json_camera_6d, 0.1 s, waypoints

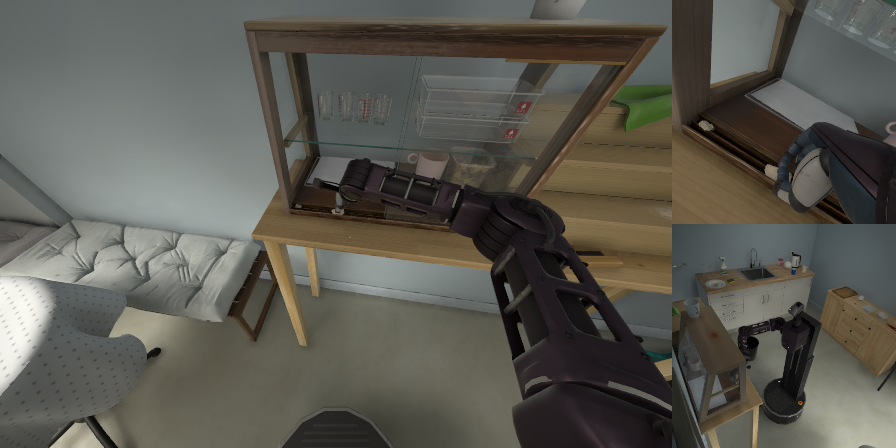R 5 -44 632, -26 65 71, 17 -70 70, 0, tips 14 34 91, 16 43 91, 5 37 59, -8 35 52, -18 34 47. Base. Head 0 45. Camera 1452, 0 -71 -71
{"arm": {"position": [0.005, -0.044, 0.632], "rotation": [-0.952, -0.298, -0.071, 0.166, -0.697, 0.697], "gripper": 0.000, "thumb": [0.014, 0.034, 0.091], "index": [0.016, 0.043, 0.091], "middle": [0.005, 0.037, 0.059], "ring": [-0.008, 0.035, 0.052], "little": [-0.018, 0.034, 0.047]}, "base": [0.000, 0.000, 0.000], "head": [-0.001, 0.784]}

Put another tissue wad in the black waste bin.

{"arm": {"position": [0.008, -0.042, 0.632], "rotation": [-0.956, -0.283, -0.072, 0.155, -0.703, 0.694], "gripper": 0.006, "thumb": [0.014, 0.024, 0.092], "index": [0.014, 0.055, 0.091], "middle": [0.005, 0.036, 0.062], "ring": [-0.008, 0.035, 0.054], "little": [-0.018, 0.034, 0.048]}, "base": [0.000, 0.000, 0.001], "head": [-0.007, 0.785]}
